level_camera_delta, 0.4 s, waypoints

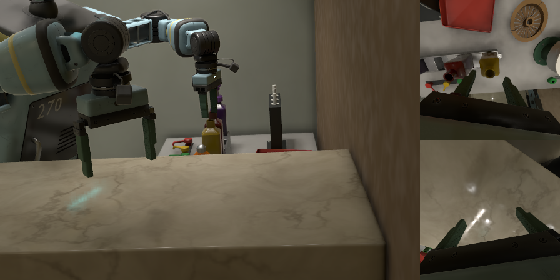R -179 346 1058, 0 100 1, -82 0 -57, 110. L -34 488 1919, 0 100 0, -39 0 -92, 60. Base. Camera 705, -2 29 96, 100 7 0

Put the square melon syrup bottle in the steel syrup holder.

R500500500 L500429501500500500500 B500500500
